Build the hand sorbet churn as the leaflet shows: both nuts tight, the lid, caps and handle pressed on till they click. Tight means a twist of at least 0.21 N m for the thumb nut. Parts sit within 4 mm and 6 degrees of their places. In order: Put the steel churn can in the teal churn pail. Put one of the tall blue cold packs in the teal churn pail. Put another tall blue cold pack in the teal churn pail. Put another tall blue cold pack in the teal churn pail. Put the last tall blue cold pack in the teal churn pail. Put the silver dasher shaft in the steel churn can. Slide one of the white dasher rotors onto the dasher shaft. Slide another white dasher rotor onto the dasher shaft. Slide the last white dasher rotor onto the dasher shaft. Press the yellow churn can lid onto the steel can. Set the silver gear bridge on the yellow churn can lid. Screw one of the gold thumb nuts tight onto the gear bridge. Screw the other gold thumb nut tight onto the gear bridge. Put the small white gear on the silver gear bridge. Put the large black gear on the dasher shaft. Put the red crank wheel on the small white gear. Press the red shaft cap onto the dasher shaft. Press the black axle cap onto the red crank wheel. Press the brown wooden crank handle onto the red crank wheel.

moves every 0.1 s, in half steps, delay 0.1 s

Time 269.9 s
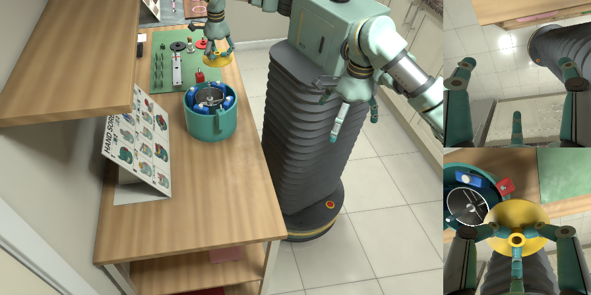C550 R494672503499600501558500582022t500480632i516509632m484509631e473633566 L578652399500600500452500588143t500582647i571459647m429459647e628629366

R533496379497488505500
R529504393498488503500
R522510410497490500500e501512401
R515512433498492499500t500516489i478487480m521487482
R511510454
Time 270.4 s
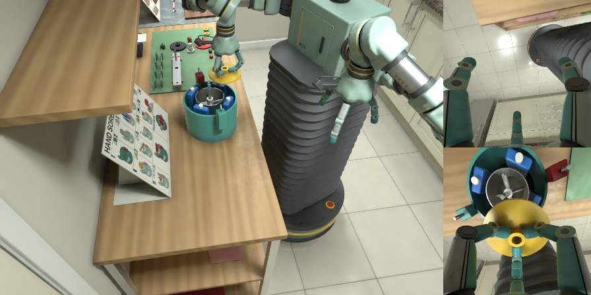C550 R500673480498600499551502586022t500480632i516509632m484509631e472633541 L578653399500600500452500588143t500582647i571459647m429459647e628629366

R506506475
hold
hold
hold
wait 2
R501498506
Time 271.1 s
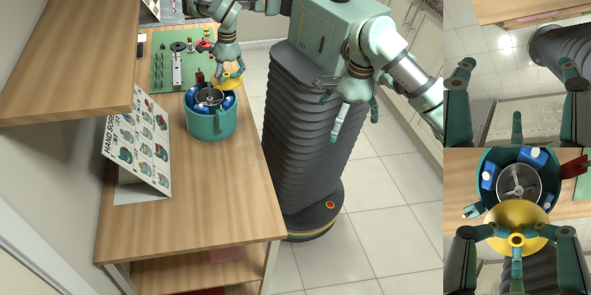C550 R500674476498600499550502587022t500480632i516509632m484509631e472634538 L578653399500600500452500588143t500582647i571459647m429459647e628629366

R500498507
hold
hold
hold
R487498505
R469498505
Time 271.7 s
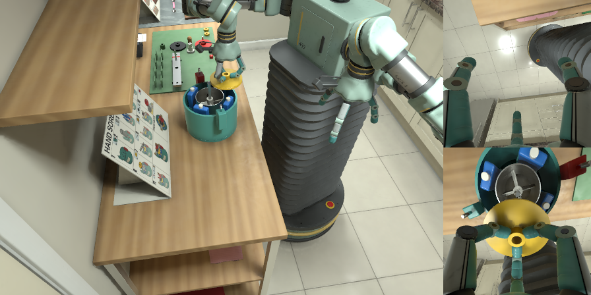C550 R500674477498600499550502587022t500480632i516509632m484509631e472634538 L578653399500600500452500588143t500582647i571459647m429459647e628629366

R454500507
R449500506
R448500508
R449498506
R458498505
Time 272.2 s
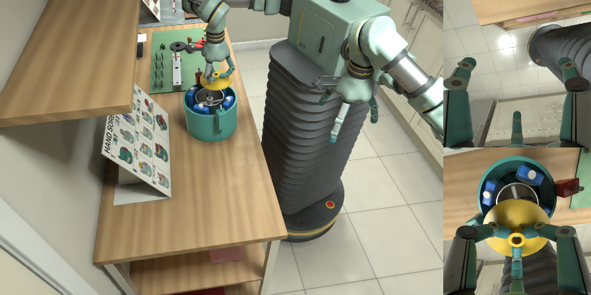C550 R489675477498600499550502587022t500480632i516509632m484509631e472632544 L578653399500600500452500588143t500582647i571459647m429459647e628629366

R468500504
R480502503
R490504503
R498506503
R502508504
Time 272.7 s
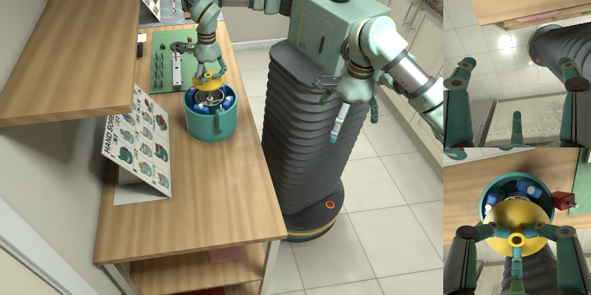C550 R484676477498600499550502587022t500480632i516509632m484509631e472632545 L578653399500600500452500588143t500582647i571459647m429459647e629629366

R502508504
R502508504
R500506503
R500506503
R500506503
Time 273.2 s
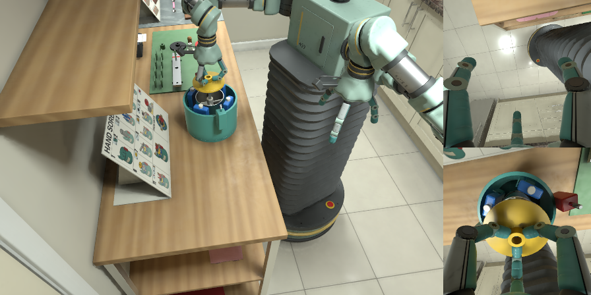C550 R484678477498600499550502587022t500480632i516509632m484509631e472634545 L578653399500600500452500588143t500582647i571459647m429459647e629629366

R502508504
hold
hold
hold
hold
R502514501
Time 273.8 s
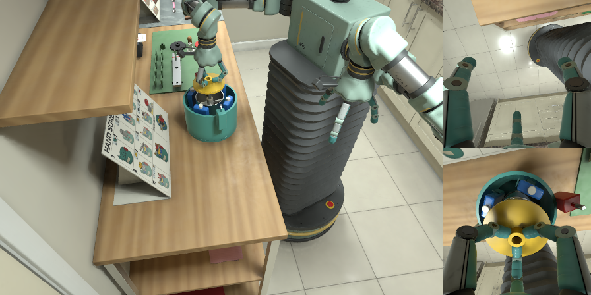C550 R484679477498600499550502587022t500480632i516509632m484509631e471635545 L578653399500600500452500588143t500582647i571459647m429459647e629629366

R503532502
R503552502
R502556504
R502552504
R502542504
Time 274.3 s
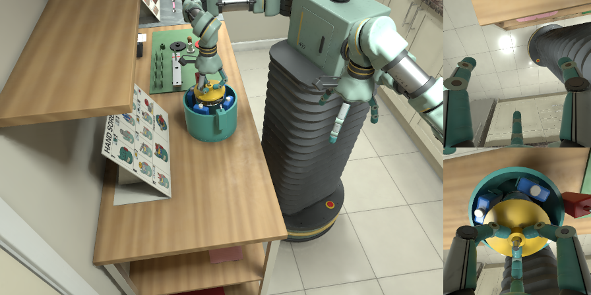C550 R484689477498600499550502587022t500480632i516509632m484509631e471641546 L578653399500600500452500588143t500582647i571459647m429459647e629629366

R502530504
R500522503
R500516503
R500516503
R502516504
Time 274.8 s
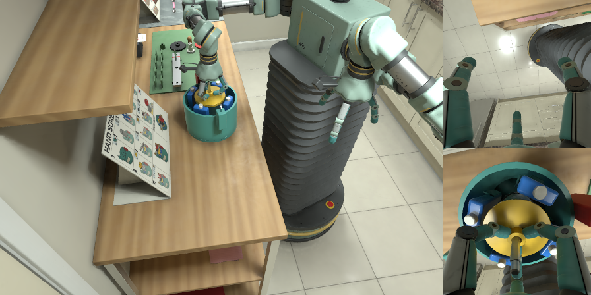C550 R484694477498600499550502587022t500480632i516509631m484509631e472645546 L578652399500600500452500588143t500582647i571459647m429459647e629629366

R502520504t500517488i476486478m523487481e502524497
Rt500518487i476486477m523487480
Ri476487478m524487479
hold
hold
R502508504t500514491i480489485m519489485
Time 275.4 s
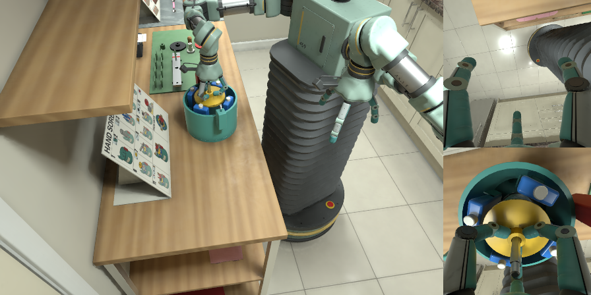C550 R484694477497600498550503586022t500480631i516509631m484509631e472646546 L578653399500600500452500588143t500582647i571459647m429459647e628629366

R502500504t500505497i492496496m508496496
R502498504t500499500i500500501m500500501
Rt500498500i502501500m499501500
Rt500497500i503502500m497502500
R502496504t500496500i503502500m497502500
R500482503i503502500m497502500
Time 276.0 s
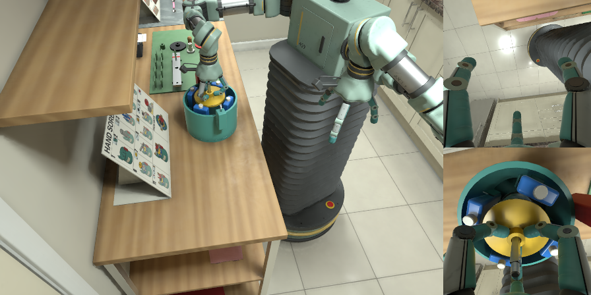C550 R485695477498600499550502587028t500476631i519510631m481510631e472646546 L578653399500600500452500588143t500582647i571459647m429459647e629629366

R500466503m497502500
R499444502t500499501i502502501m498502501
R500430503501500498500m498502501
R500418503
R500418503501500496500
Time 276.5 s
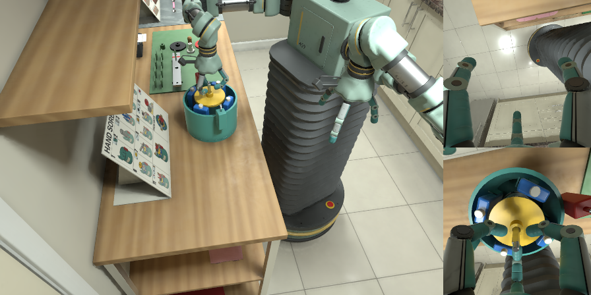C550 R484683477498600499550501587035t500474632i522512632m478513632e471638545 L578652399500600500452500588143t500582647i571459647m429459647e629629366

R502430504i501501500
R502448504
R502470504501500498500
hold
hold
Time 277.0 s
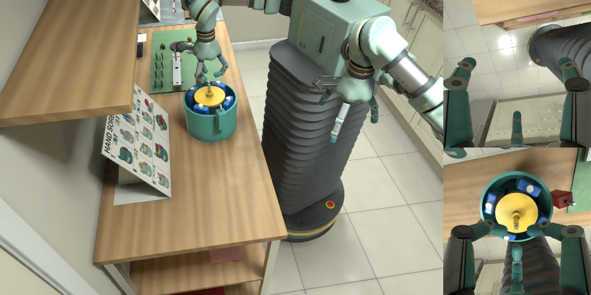C550 R484673477500600500550500587036t500474632i522513632m478513632e472631545 L578652399500600500452500588143t500582647i571459647m429459647e629629366

hold
Rt500500501i500500501m499500501
Rt500494506i506503506m494503506
Rt500477514i520512514m479512514
Rt500461515i533519515m467519515
Rt500454507i537521508m463522508
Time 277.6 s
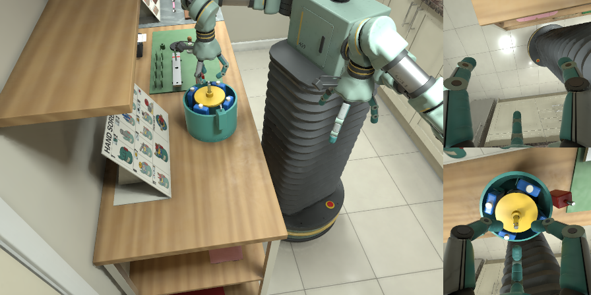C550 R484673477500600500550500587080t500452647i541524646m459524646e472631545 L578653399500600500452500588143t500582647i571459647m429459647e629629366

Ri527515501m473516501
Rt500483498i517510498m483510498
Rt500494499i508505498
hold
R501498506t500505500i497498500m503498500
